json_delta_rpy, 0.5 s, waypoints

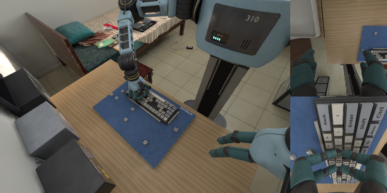R 409 -241 35, 0 26 -97, -100 1 0, 7, tips 19 -11 109, 19 12 109, -19 10 108, -19 -10 108. L 524 211 296, 0 0 -100, 0 -100 0, 112, tips 19 66 131, 19 -66 131, -19 -66 131, -19 66 131. Base. Camera 682 110 606, -40 -47 -79, -68 73 -9

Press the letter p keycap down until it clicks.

{"right": {"position": {"x": 0.0, "y": 0.3, "z": 3.2}, "grip": 0.00, "thumb": {"thumb_x": 0.0, "thumb_y": 7.5, "thumb_z": -1.8}, "index": {"index_x": 0.0, "index_y": -8.0, "index_z": -2.1}, "middle": {"middle_x": 0.0, "middle_y": -6.9, "middle_z": -0.8}, "ring": {"ring_x": 0.0, "ring_y": 6.9, "ring_z": -0.8}}, "left": {"position": {"x": 0.0, "y": -0.1, "z": 0.1}, "rotation": {"roll": -0.1, "pitch": 0.0, "yaw": 0.0}}, "base": {"forward": -0.1, "left": -0.1, "turn_left": 0.0}}
